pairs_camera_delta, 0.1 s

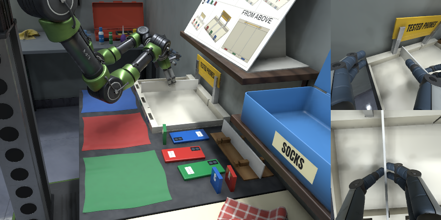R 28 -139 1428, 32 80 50, 28 42 -86, 0, tips 0 -10 145, 12 8 146, -12 7 146. L 55 -266 1522, 86 51 4, -22 45 -87, 89, tips 0 54 146, 12 -52 147, -12 -52 147. Base. Camera 625, 3 -88 -47

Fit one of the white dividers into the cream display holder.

R: position x=+0 y=+4 z=+1 grip=+1 thumb thumb_x=+0 thumb_y=+12 thumb_z=-5 index index_x=+0 index_y=-11 index_z=-5 middle middle_x=+0 middle_y=-13 middle_z=-6 | L: position x=+0 y=+0 z=+0 grip=+1 thumb thumb_x=+0 thumb_y=+0 thumb_z=+0 index index_x=+0 index_y=+0 index_z=+0 middle middle_x=+0 middle_y=+0 middle_z=+0 | base forward=+0 left=+0 turn_left=+0.0
